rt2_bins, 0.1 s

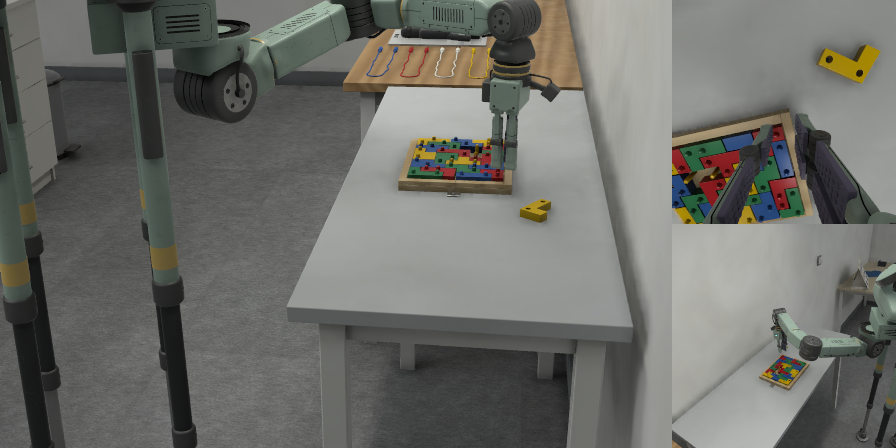R 724 -120 71, -1 1 -100, -60 -80 -1, 25. Base. Camera 44 -1704 662, 21 90 -39, 97 -23 -2

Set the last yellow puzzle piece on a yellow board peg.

0 130 111 127 127 128 113 120 128 128 128
